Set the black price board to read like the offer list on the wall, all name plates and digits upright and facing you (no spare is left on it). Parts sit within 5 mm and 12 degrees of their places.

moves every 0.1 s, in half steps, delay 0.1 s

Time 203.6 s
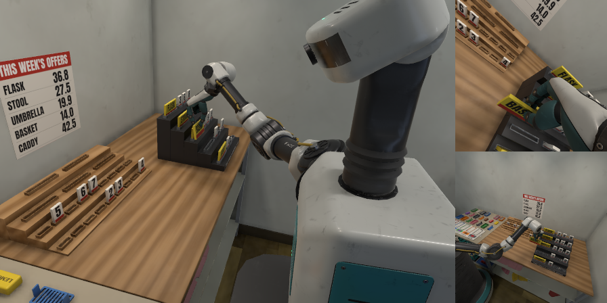C526 R483604517509599504403508525004t514536624i524554626m506555625r490543555l478541551e542586450

R552548571515498517500
R536560549514498513500
R518556524
R509538506504500503500
R503518494
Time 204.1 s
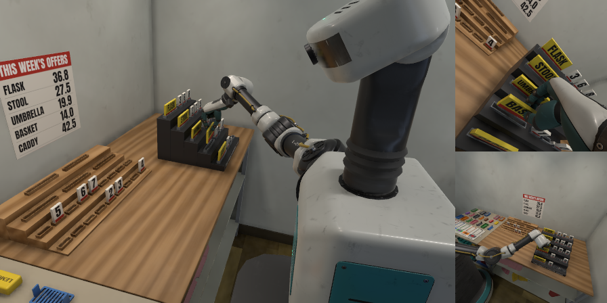C526 R493616534497599515403494523004t514536624i524554626m506555625r490543555l478541551e550584451

hold
hold
hold
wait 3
R502494490
hold
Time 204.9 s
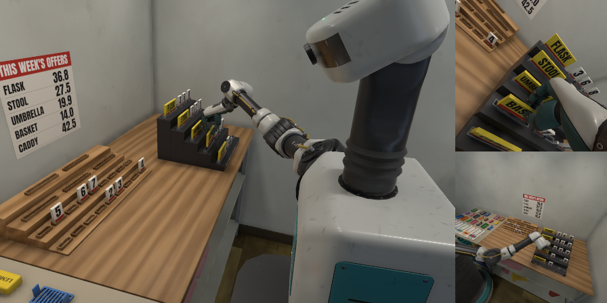C526 R493619534497599515403493523004t514536624i524554626m506555625r490543555l478541551e551585451

R504494491
R503496493
hold
hold
R501502494497506506500
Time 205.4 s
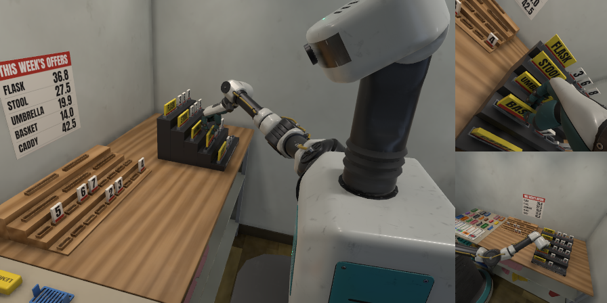C526 R493619533497599515403493523004t514536624i524554626m506555625r490543555l478541551e552585451

R501508496492510509500
R506508501490510508500
R504506501489504506500
R501508496491500502500
R499510494
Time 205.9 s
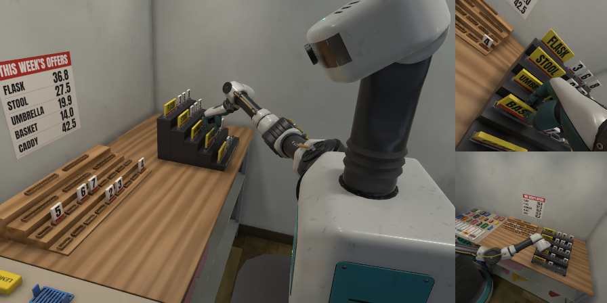C526 R493621534492599508405490529004t514536624i524554626m506555625r490543555l478541551e550585451

R503508494
R507504497504500499500
R505502495509502498500
R504504491513502496500
R501504484513500496500
